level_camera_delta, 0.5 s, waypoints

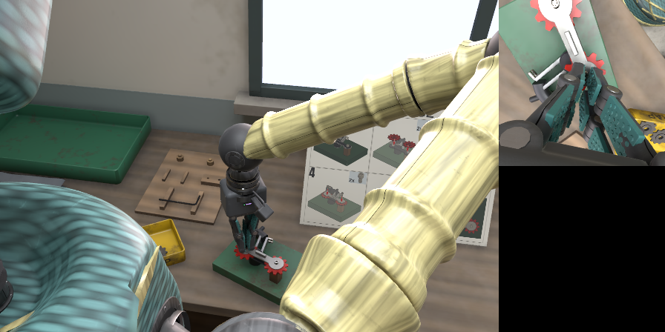R -18 803 774, -1 100 -1, -95 -1 -30, 6. Camera 897, -1 62 78, 100 1 0

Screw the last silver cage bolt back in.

R500500500500495500515
